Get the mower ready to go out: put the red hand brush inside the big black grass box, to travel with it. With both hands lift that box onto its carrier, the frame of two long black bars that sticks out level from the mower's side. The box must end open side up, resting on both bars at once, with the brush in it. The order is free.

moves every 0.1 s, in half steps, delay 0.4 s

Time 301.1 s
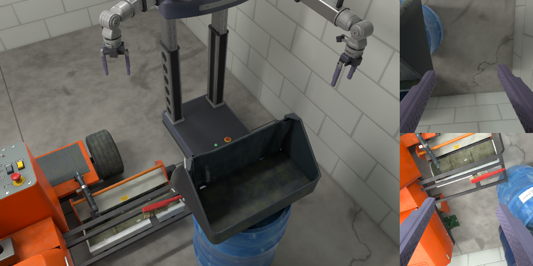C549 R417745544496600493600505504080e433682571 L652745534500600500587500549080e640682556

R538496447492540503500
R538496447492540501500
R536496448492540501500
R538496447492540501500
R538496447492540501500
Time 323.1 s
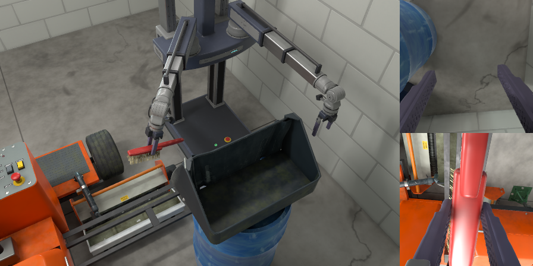C549 R447822503476596486549500413036e466761536 L652824534500600500587500549080e640761556

R502436502e504454499 L502436502e500454500
R502436502e504454499 L502436502e502454500
R500440502e502454498 L500438502e500454500
R500438502e500454498 L500438502e500454500
R500438502e500454498 L500438500e500454500
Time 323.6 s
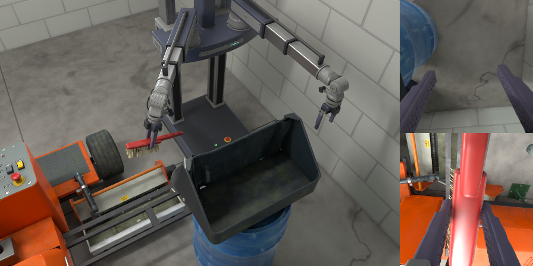C549 R447809503476596486549500413036e466749536 L652812534500600500587500549080e640749556

R500438502e502454498 L500438500e500454500
R500436502e502454498 L500436502e500454500
R500438502e502454498 L500438502e500454500
R500438502e502454498 L500438502e500454500
R500438500e502454498 L500436502e500454500
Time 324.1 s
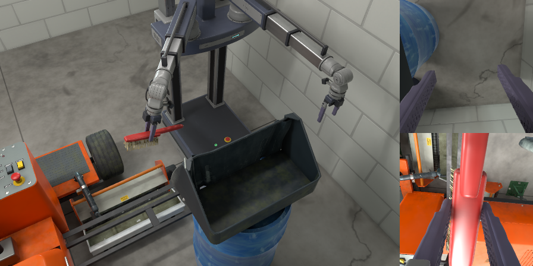C549 R447797503476596486549500413036e466736536 L652799534500600500587500549080e640736556

R500438502e502454498 L500436502e500454500
R500438502e502454498 L500438502e500454500
R500438502e502454500 L500438502e500454500
R500438502e502454498 L500436502e500454500
R500440502e502454498 L500438502e500454500
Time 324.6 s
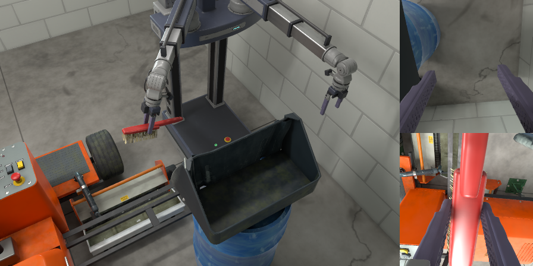C549 R447784503476596486549500413036e466724536 L652787534500600500587500549080e640724556

R500440502e502454498 L500440502e500454500
R500444502e499454496 L500444502e500454500
R500450502e497454494 L502450502e500454500
R500460502e497462496 L502460502e500462500
R500470502e500474498 L500472502e500474500
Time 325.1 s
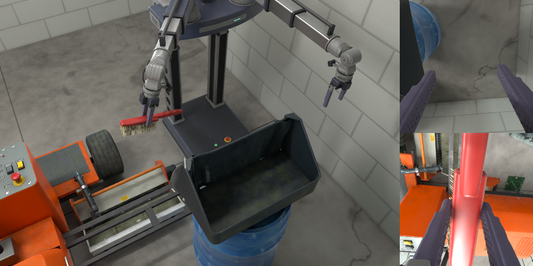C549 R447772503476596486549500413036e466711536 L652774534500600500587500549080e640711556

R500482502e502486498 L500484502e500486500
hold
hold
R504496501
R524496496502500500500 L500498502
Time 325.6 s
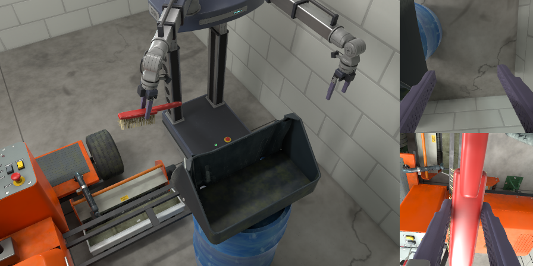C549 R447762503478597487549500413036e465701536 L652764534500600500587500549080e640701556

R547498489502500498500
R576498478501500496500
R597498471503500493500
R608500467503500493500
R608500467503500493500
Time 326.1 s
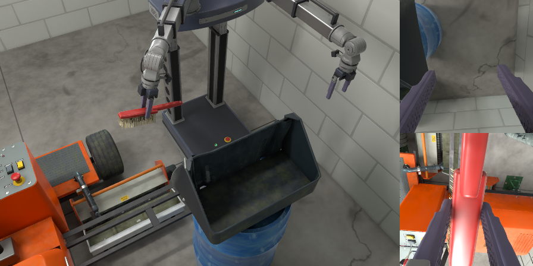C549 R448761502477597487549500413036e467700535 L652763534500600500587500549080e640700556

R608498467503500493500
R607498469503500493500
R607498469503500493500
R608498467503500493500
R608498467503500493500
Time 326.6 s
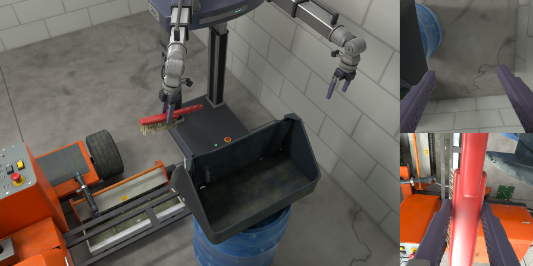C549 R472762495482598490549500413036e484700527 L652763534500600500587500549080e640700556

R607498469503500493500
R607498469503500493500
R606498467503500493500
R608498467503500493500
R608496467503500493500
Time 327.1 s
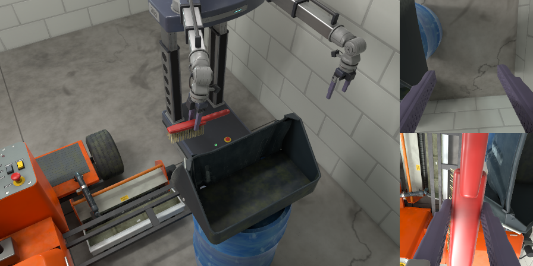C549 R500762486486599493549500413036e505700516 L652763534500600500587500549080e640700556

R607496469503500493500
R607496469503500493500
R605496469503500493500
R608496467503500493500
R608496467503500493500
